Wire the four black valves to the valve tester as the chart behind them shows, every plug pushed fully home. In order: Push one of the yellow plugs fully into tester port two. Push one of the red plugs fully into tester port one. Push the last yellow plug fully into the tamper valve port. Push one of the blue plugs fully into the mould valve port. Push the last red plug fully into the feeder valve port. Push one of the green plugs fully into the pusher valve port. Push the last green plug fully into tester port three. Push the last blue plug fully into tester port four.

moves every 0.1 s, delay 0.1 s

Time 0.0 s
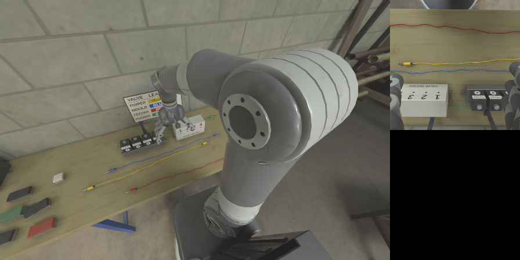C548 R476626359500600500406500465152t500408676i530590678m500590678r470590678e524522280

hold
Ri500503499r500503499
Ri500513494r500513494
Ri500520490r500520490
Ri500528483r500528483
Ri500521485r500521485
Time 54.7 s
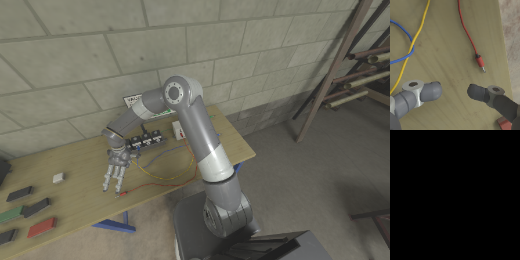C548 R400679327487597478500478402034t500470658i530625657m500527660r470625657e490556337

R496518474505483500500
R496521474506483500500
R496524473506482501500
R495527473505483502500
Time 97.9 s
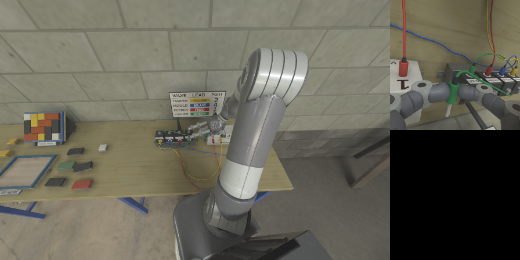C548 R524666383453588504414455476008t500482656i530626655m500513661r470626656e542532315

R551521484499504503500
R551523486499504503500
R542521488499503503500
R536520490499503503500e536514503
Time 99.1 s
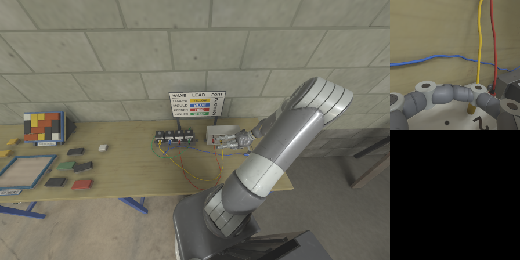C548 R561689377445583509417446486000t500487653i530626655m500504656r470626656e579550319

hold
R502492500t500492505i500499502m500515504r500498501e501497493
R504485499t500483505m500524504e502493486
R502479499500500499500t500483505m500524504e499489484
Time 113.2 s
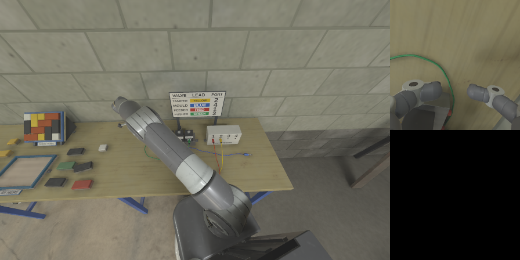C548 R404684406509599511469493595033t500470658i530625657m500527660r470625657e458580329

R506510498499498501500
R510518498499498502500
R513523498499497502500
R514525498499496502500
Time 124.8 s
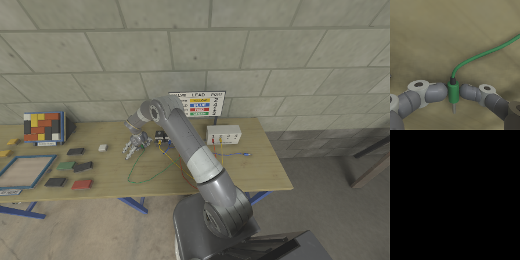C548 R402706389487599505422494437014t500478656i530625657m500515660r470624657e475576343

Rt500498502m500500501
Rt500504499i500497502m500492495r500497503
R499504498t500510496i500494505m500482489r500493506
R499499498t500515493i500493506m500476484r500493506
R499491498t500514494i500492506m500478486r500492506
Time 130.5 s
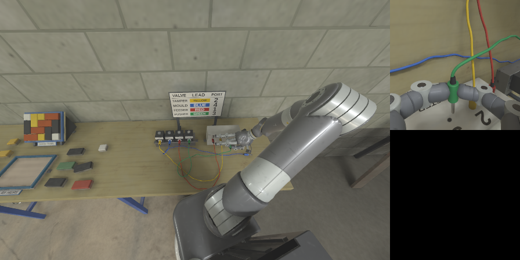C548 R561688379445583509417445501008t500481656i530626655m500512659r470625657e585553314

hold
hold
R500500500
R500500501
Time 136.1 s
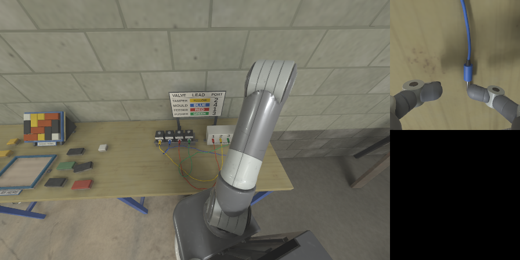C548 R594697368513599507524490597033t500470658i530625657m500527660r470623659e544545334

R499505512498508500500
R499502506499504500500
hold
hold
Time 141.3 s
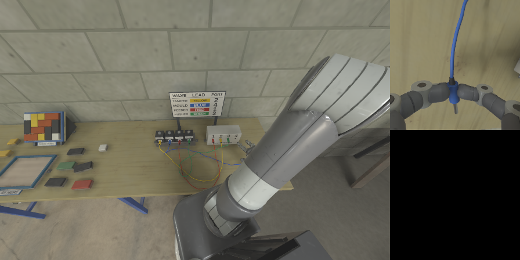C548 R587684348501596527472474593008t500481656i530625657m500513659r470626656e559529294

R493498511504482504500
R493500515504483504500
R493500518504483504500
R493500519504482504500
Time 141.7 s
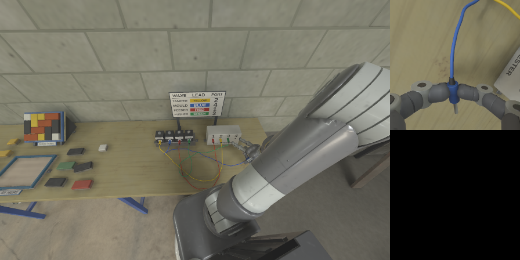C548 R583684354488594531450467580008t500481656i530625657m500513659r470626656e567532292

R493500519504482504500
R493500519504483504500
R493500520503483504500
R494500519503482504500
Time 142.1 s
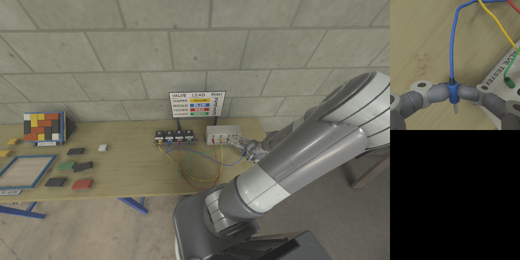C548 R580684363474592531432460562008t500481656i530625657m500513659r470626656e575536295

R493501519502482505500
R493501518502483505500
R494501518502483505500
R495501516502482505500
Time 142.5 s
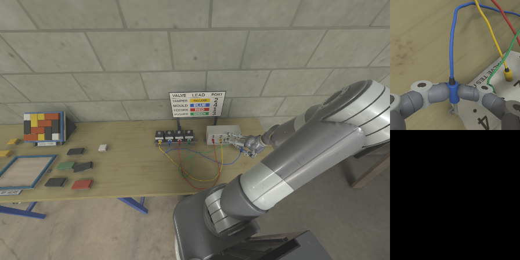C548 R577684371460588525421453540008t500481656i530625657m500513659r470626656e583543300

R496502514501482505500
R497504512501483505500
R498507511501484505500
R499510511500487504500
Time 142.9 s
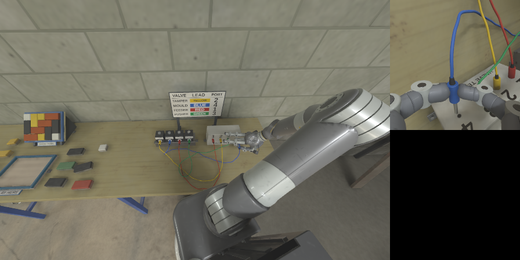C548 R575686376448585514417447518008t500481656i530625657m500513659r470626656e590552306

R500511514500493502500
R499508513
R499504506500499500500
hold
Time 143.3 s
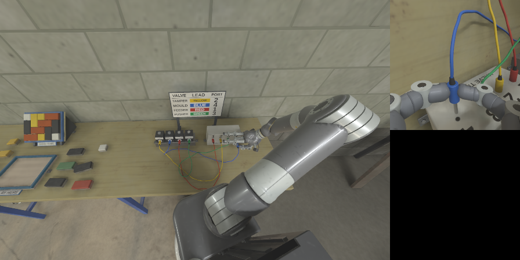C548 R575689381446584510417445512008t500481656i530625657m500513659r470626656e593557311

hold
hold
hold
R500499505
R499498509
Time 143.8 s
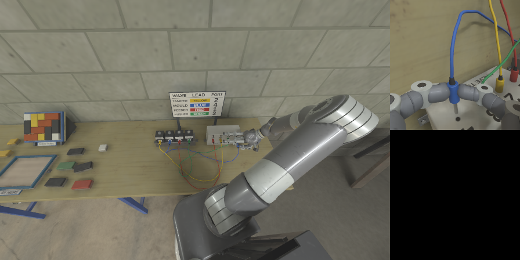C548 R575689382446584510417445512008t500481656i530625657m500513659r470626656e593557312

R499499510
R500499509500499499500
R500499510
R499500512500500500500
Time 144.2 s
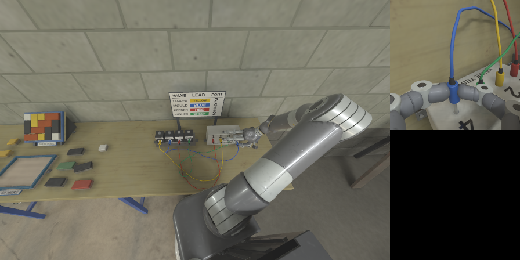C548 R575688386446584509417446511008t500481656i530625657m500513659r470626656e592559314

R499500514
R499499515
R499499516
R499499516
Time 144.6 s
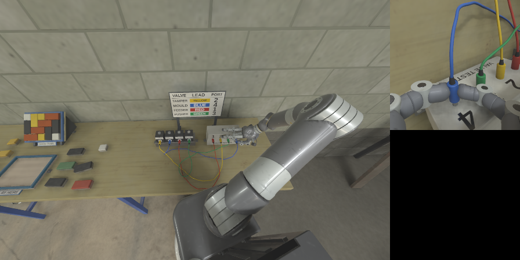C548 R574689391446584509417445512008t500481656i530625657m500512659r470626656e592561318

R499500514
hold
hold
hold
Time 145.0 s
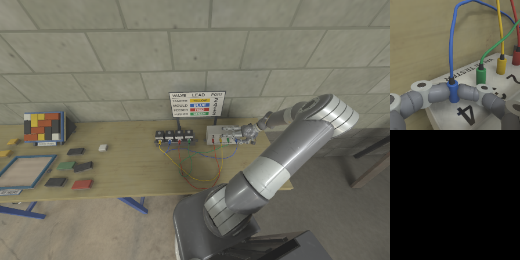C548 R574689393446584509417445512008t500481656i530625657m500512659r470626656e592562319

R500499503t500511494i500502498m500481488
R500499501t500504498i500501499m500493496
R500499500t500499500i500501500m500501500r500501500
Rt500498500i500501500m500502500r500501500
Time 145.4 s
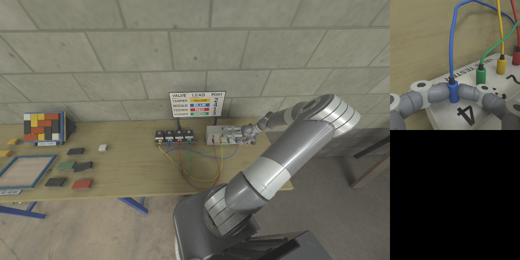C548 R574689392446584510417445511010t500480656i530625657m500514660r470626656e592561318

Rt500497500m500502500
R500499501t500496500m500503500
R503494498t500489501i500499501m500513500r500501499
R507488495t500489501m500512500
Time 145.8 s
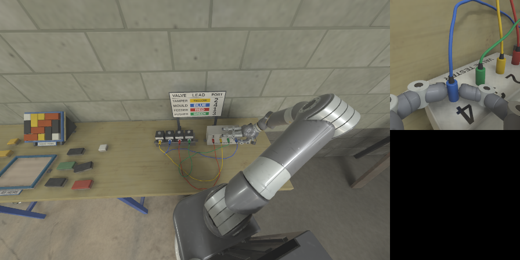C548 R575688392446584509417445511020t500475656i530624658m500518660r470622660e592560317

R510482492500500498500t500495501i500501499
R510478489500501495500
R509472485501501490500
R508467482501501486500
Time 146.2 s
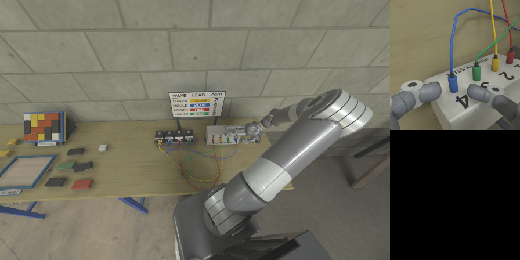C548 R579678387453588511413452512034t500470657i530623658m500527660r470623659e586551311

R507466481501502484500i500502498
R507468482501502483500
R507469483501501483500
R507468483501500483500
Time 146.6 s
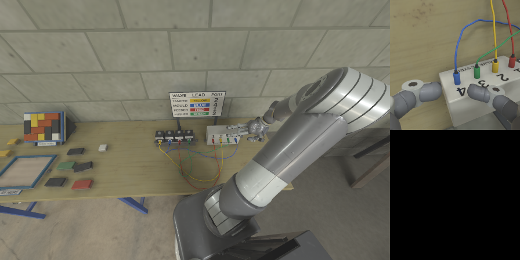C548 R583664379477596514404475514034t500470657i530623659m500527660r470623659e567534301

R506469482502500483500
R506470483502500485500
R505477487501500489500
R504486492500501493500
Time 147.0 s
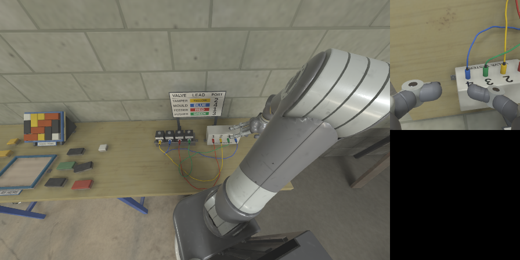C548 R587651372499598518401496513034t500470657i530623659m500527660r470623659e548525291

R502494496499500496500
hold
R500500500500500500500
R500500501
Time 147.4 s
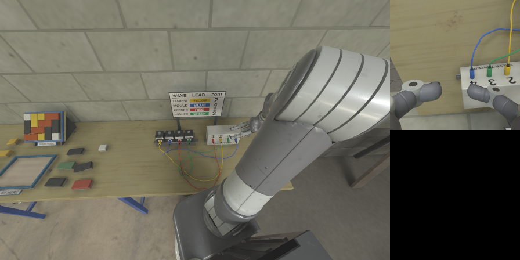C548 R587650371502598517401500514034t500470657i530623659m500527660r470623659e546524289

hold
hold
hold
hold
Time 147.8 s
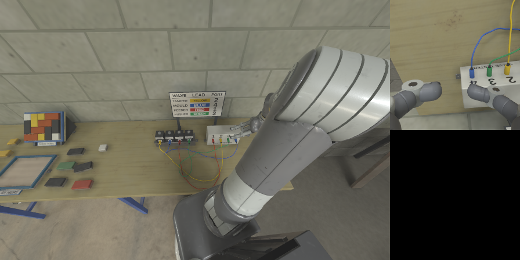C548 R587650371502598517401500514034t500470657i530623659m500527660r470623659e546524289

hold
hold
hold
hold
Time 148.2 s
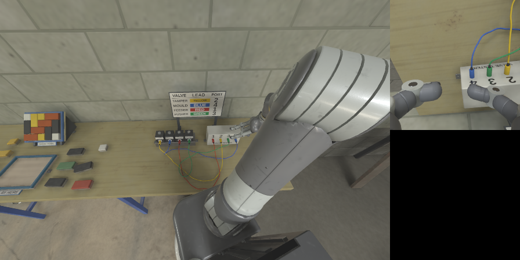C548 R587650371502598517401500514034t500470657i530623659m500527660r470623659e546524289

done
